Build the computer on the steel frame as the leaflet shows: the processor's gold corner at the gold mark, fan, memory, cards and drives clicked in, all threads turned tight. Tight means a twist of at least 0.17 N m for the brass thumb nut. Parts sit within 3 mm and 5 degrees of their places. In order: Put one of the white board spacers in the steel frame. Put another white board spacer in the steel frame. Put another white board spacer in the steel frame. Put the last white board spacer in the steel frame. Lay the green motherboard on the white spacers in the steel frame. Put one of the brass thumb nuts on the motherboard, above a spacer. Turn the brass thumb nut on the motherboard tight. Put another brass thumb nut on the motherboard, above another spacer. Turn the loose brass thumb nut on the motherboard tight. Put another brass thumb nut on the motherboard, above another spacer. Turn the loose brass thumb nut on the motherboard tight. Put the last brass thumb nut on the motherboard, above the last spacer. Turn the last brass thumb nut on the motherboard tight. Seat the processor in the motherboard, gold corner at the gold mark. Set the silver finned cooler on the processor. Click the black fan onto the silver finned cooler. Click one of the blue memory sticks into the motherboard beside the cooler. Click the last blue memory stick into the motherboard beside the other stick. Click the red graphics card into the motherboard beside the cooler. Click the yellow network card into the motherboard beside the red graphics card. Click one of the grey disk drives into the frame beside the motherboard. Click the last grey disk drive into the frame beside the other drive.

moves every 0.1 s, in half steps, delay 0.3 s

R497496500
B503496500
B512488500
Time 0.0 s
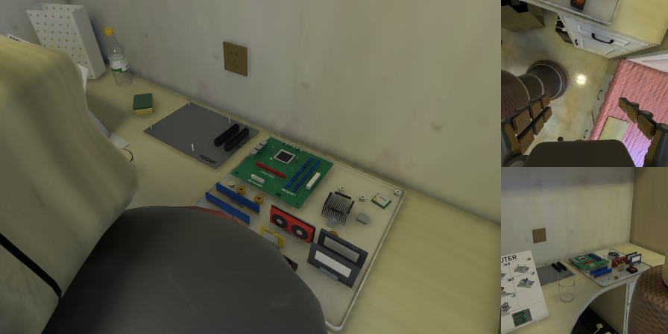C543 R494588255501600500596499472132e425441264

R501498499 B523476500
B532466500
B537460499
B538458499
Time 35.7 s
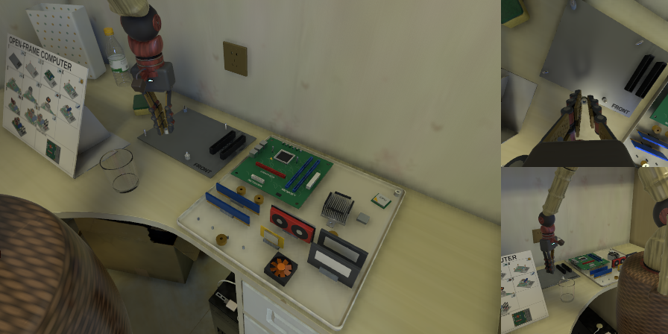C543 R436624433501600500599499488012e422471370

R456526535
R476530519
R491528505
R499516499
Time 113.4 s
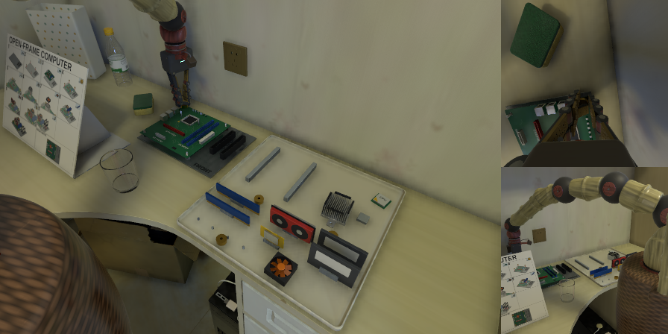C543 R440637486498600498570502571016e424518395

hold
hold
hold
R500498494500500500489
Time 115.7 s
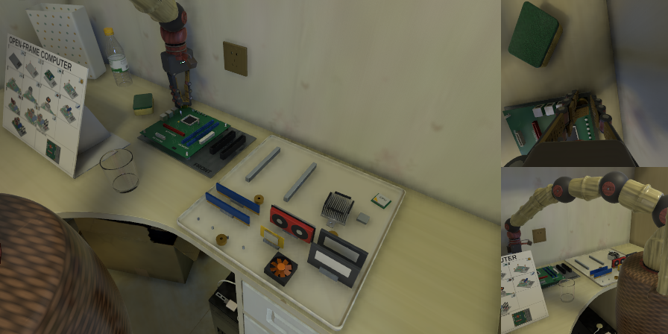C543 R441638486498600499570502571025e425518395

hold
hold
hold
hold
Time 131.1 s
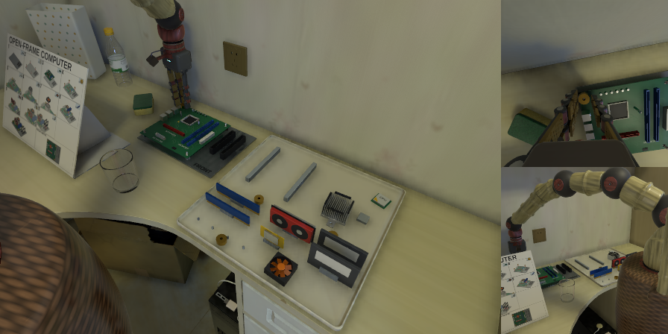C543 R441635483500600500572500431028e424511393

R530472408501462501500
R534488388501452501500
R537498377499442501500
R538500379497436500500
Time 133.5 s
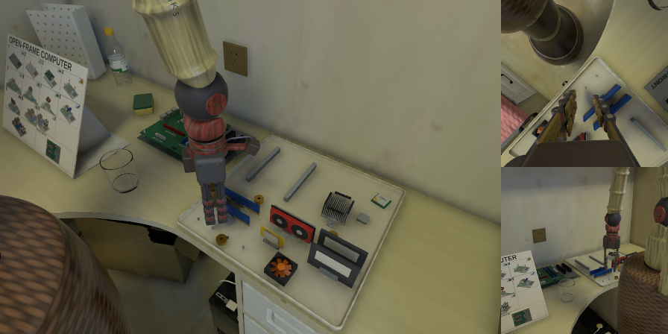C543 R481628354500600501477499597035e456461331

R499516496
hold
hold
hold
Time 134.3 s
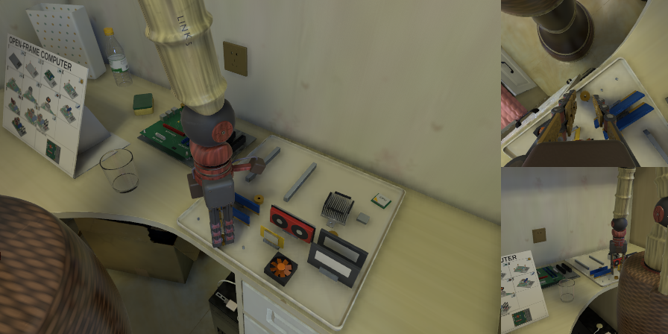C543 R483634349500600500469500595035e460465331

hold
hold
R499496499
hold
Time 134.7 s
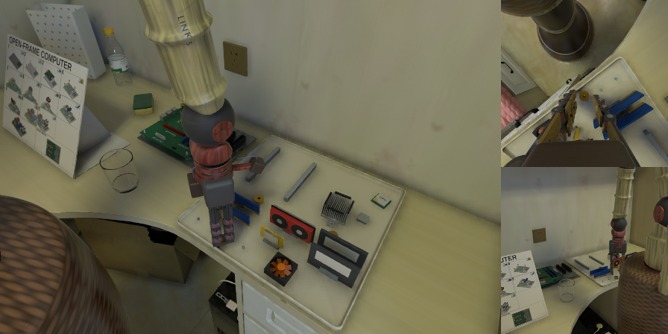C543 R483634350500600500469500595035e460465332

hold
R499508499
R499520499
R497524497
R499516499501500499484
R499508499
hold
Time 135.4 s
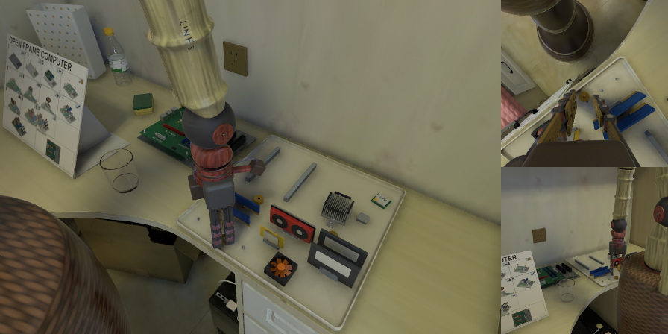C543 R483637350500600500469500595035e462468333

R497498500
hold
hold
hold
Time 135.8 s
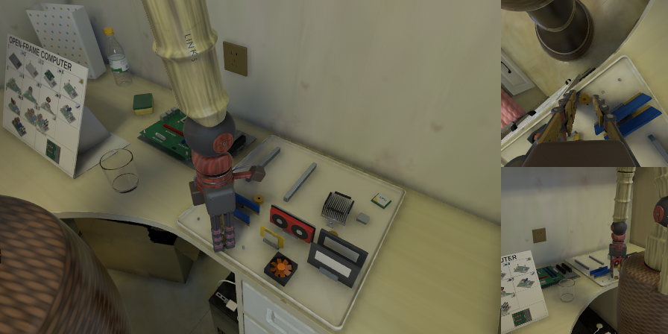C543 R483639350500600500469500595035e462469333

hold
hold
R497478500500500500495
R495458507500498500500
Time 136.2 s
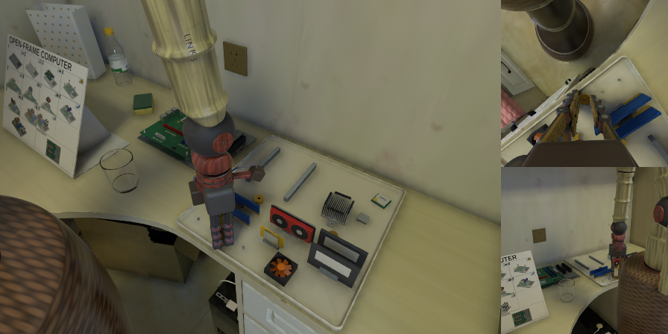C543 R483639350500600500469500595023e462469333

R484448530500492500500
R470454557500486500500
R458468587500478500500
R453480605500472500500
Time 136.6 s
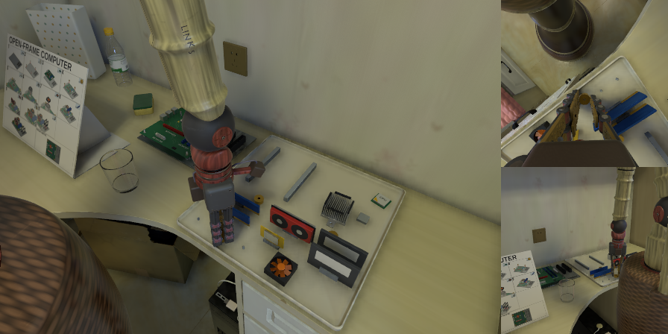C543 R483635351500600500468500595023e460466332

R448486612500466503500
R446486614501464501500
R445486612503464503500
R445486612503464503500
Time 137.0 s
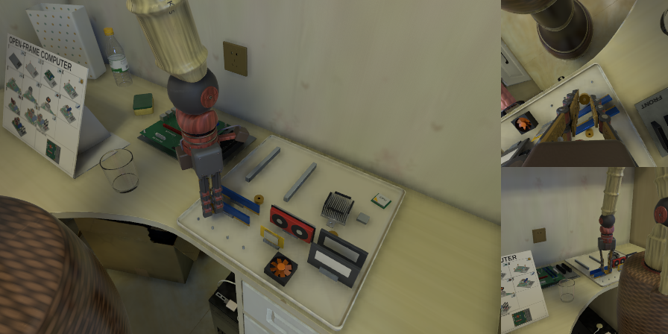C543 R475629367501600499455501589022e450462340

R448486609503464503500
R451486607503466500500
R456488597501472501500
R459492586501478501500
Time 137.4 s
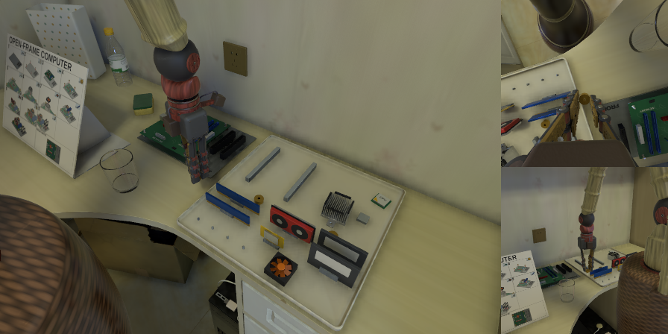C543 R464626391500600499434501575022e441463351

R469504566501484501500
R478518547503488500500
R490526525
R495526510
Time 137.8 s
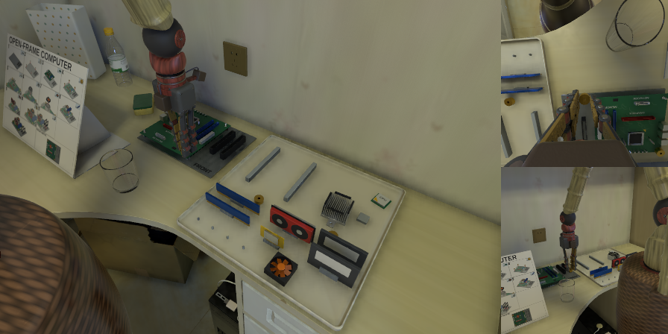C543 R453625414500600499419501558022e432468362

R500516500501500501500
hold
hold
hold
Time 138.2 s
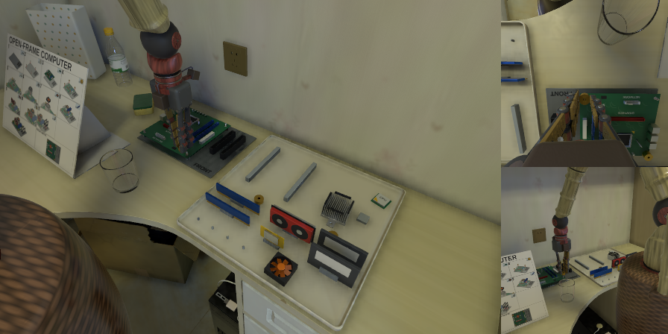C543 R451630419500600500416500555022e432472366

hold
hold
hold
R502496496
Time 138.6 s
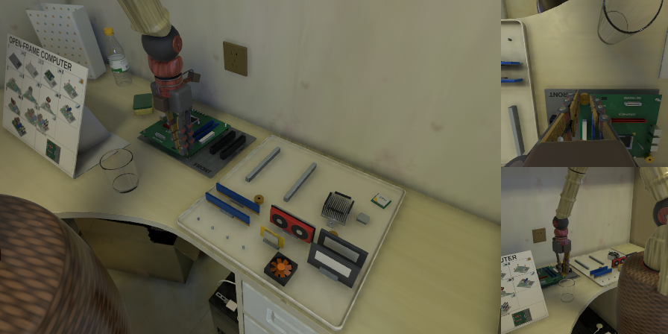C543 R451630419500600500416500555022e432472366

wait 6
R503498500
R506500503
R507500505
R507500507
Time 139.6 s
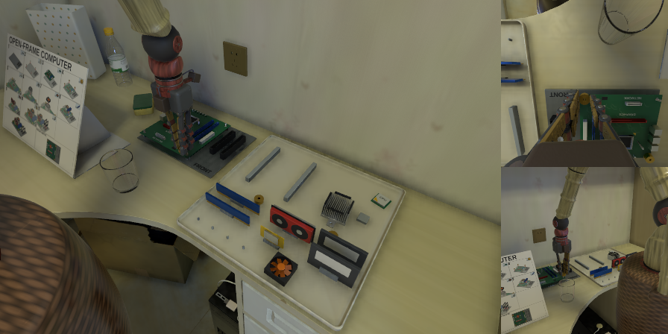C543 R451630419500600500416500555022e432472366

R505500506
R504500504
hold
R503498500
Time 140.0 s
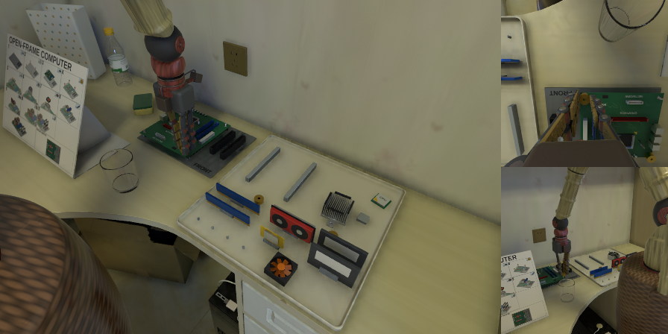C543 R452631420500600500416500555022e433474367

R501502499
R501506499
R500508497
R500508497
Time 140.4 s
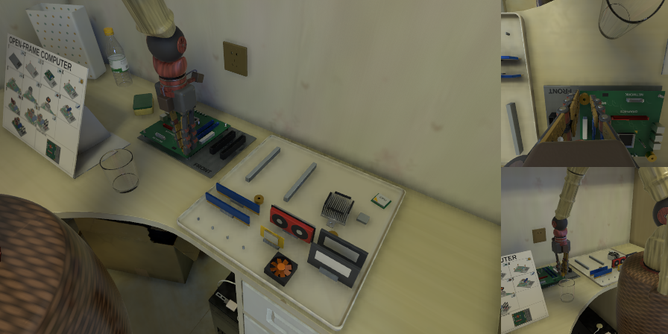C543 R453632421500600500416500555022e433474367

R500508497
hold
hold
R501502499500546500500
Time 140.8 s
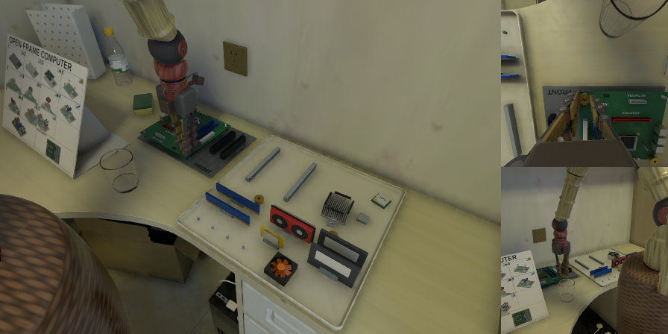C543 R453634421500600500416500555022e434476368

R501502499500592500500
R501502499500614497500
R501502499500616497500
R501502499500618500500
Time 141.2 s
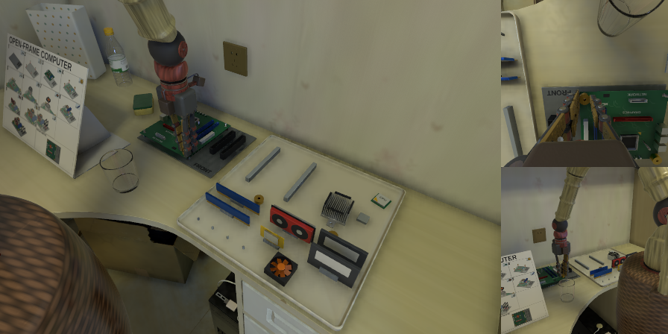C543 R453634421499600500430500571022e434476368

R501502499500618500500
R501502499500618500500
R501502499499618499500
R501502499499618499500
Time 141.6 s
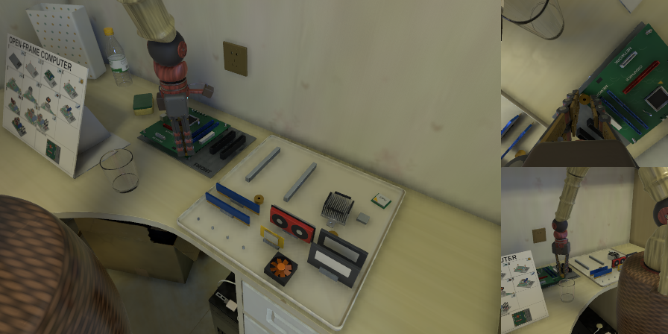C543 R453634421500600500505500600022e434476368

R501502499500616500500
R501500499501616499500
R501500499501618499500
R501500499500618500500
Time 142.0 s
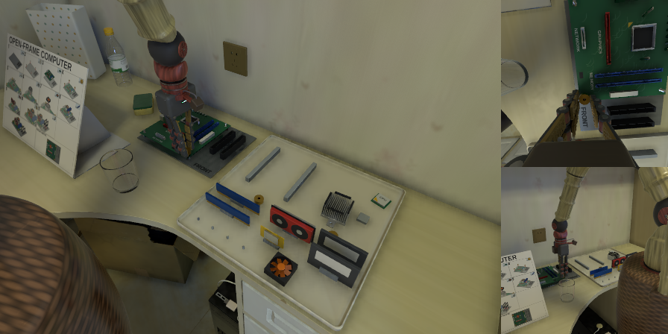C543 R453634421500600500578500563022e434476368

R503500497500618500500
R503500497499618499500
R503500497499618499500
R503500497500616497500
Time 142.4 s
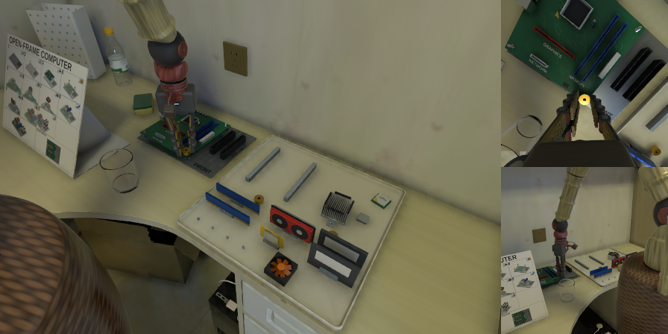C543 R453634421500600500599500484022e434476368

R503500497500616497500
R503500497500618497500
R503500497500618500500
R502500496500618500500
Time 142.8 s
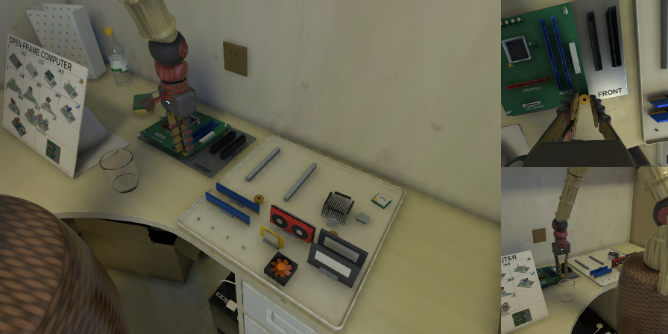C543 R453634421500600500555500416022e434476368

R502500496499618499500
R500500497499616499500
R500500497499616499500
R500500497499618499500
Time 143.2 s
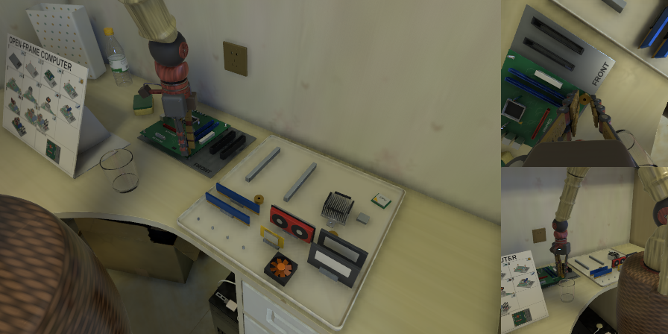C543 R453634421499600500474500403022e434476368

R500500497499618499500
R500500497500616497500
R500500497500610497510
R500500497500572500506
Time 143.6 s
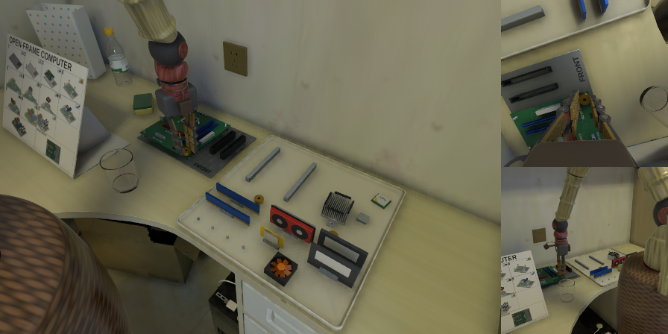C543 R453634421500600500411500454022e434476368

hold
hold
hold
hold
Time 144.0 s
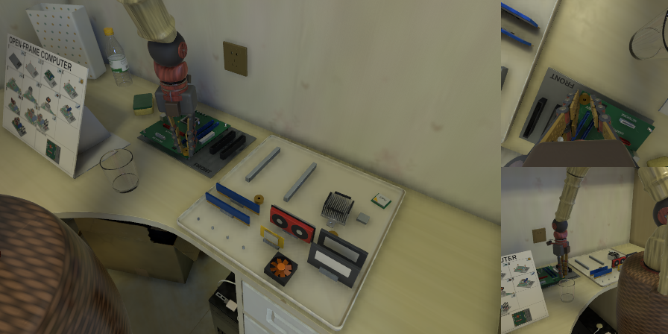C543 R453634421500600500401500513022e434476368

R500494497500492500500
R500494497500452500500
R501494499500408500500
R501496499501382501500
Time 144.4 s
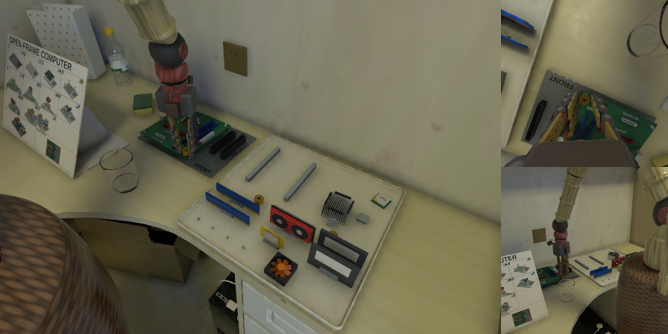C543 R453635421500600500401500515029e434476368

R501496499501378501500
R500496497501378501500
R500496497500378500500
R500498497500376500500
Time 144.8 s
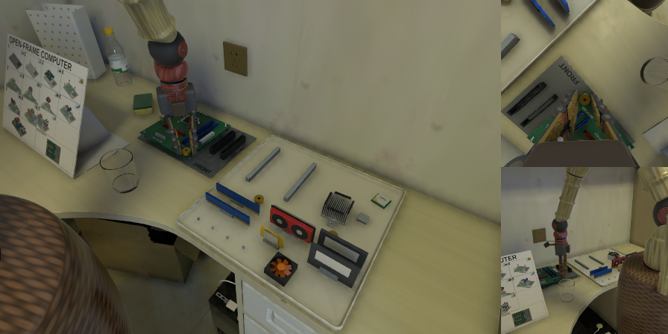C543 R453634421500600500413500451029e434476368

R501498499501376501500
R501498499501378501500
R501496499501378501500
R500496497500378500500
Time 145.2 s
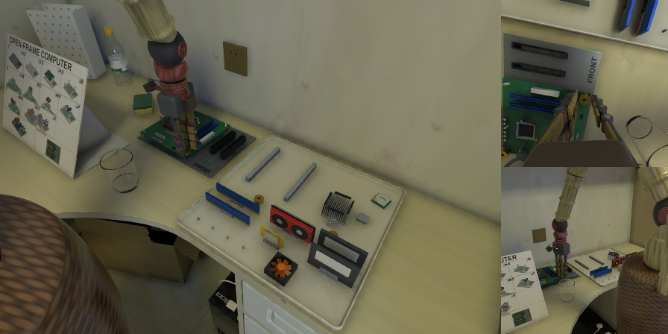C543 R453634421500600500472500404029e434476368

R501496499500378500500
R501498499500378500500
R501498499501376501500
R500496497501376501500
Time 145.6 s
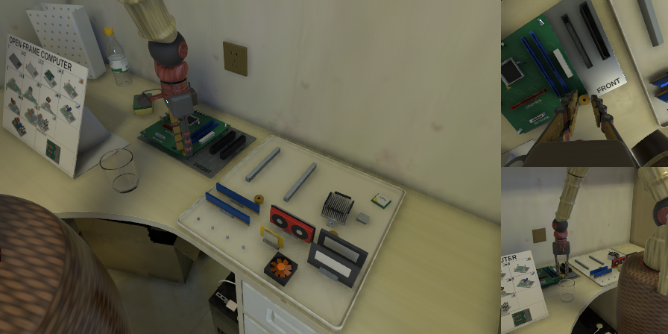C543 R453634421500600500565500424029e434476368

R500496497500378500500
R499496499500378500500
R499498499500378500500
R500498500501378501500
